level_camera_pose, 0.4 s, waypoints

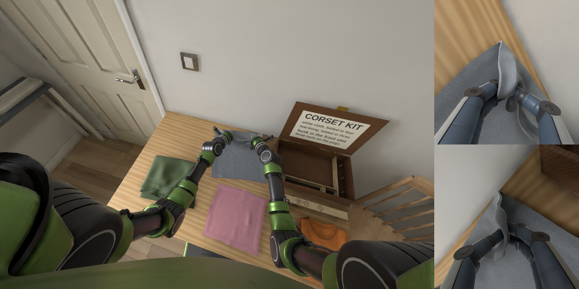R 222 816 519, 11 81 58, 56 43 -71, 0, tips 0 -11 145, 12 4 147, -12 4 147. L 53 822 560, 10 80 59, 76 -44 48, 0, tips 0 12 144, 12 0 145, -12 -3 147. Base. Head 8 58. Camera 1669, 0 85 53, 100 0 0
R555704380511581558556543429000t500500500i500500500m500500500 L513705390510580559576456548000t500500500i500500500m500500500 B500500500 E500500

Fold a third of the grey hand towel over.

R555706378511581558556543429000t500525486i500480489m500480489 L513707389510580558576456548000t500477488i500514492m500522488 E499500
